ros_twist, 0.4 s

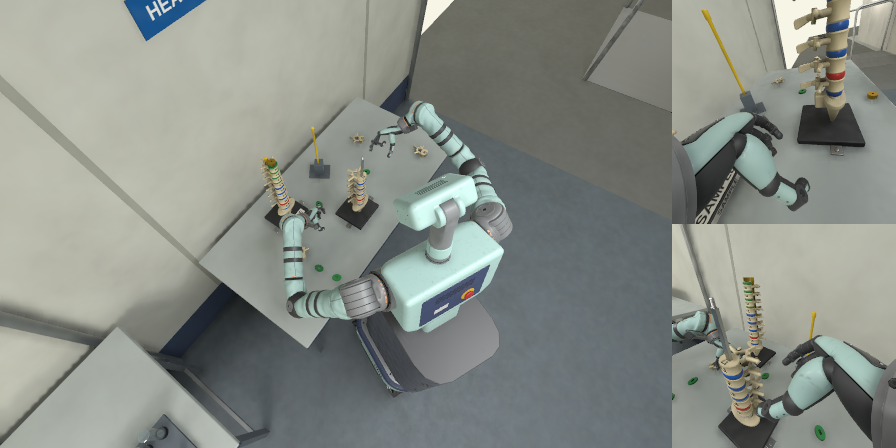R 558 -124 1011, -39 55 -73, 81 59 1, 41, tips 13 3 105, 13 75 105, 6 37 62. L 506 163 798, -26 -46 -85, -86 51 -1, 42, tips 13 -2 98, 13 -77 99, 5 -37 62. Base. Camera -133 397 2056, 42 -19 -89, -47 -88 -4

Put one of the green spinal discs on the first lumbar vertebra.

right_twist: {linear: {x: -0.033, y: -0.141, z: -0.138}, angular: {x: 0.06, y: 0.01, z: -0.74}}
right_gripper: {position: 0.041}
right_thumb: {thumb_x: 0.000, thumb_y: 0.000, thumb_z: 0.000}
right_index: {index_x: 0.000, index_y: 0.000, index_z: 0.000}
right_middle: {middle_x: 0.000, middle_y: 0.000, middle_z: 0.000}
left_twist: {linear: {x: 0.132, y: -0.024, z: -0.064}, angular: {x: -0.08, y: 0.09, z: 0.70}}
left_gripper: {position: 0.042}
left_thumb: {thumb_x: 0.000, thumb_y: 0.000, thumb_z: 0.000}
left_index: {index_x: 0.000, index_y: 0.000, index_z: 0.000}
left_middle: {middle_x: 0.000, middle_y: 0.000, middle_z: 0.000}
cmd_vel: {linear: {x: 0.000, y: 0.000}, angular: {z: 0.000}}
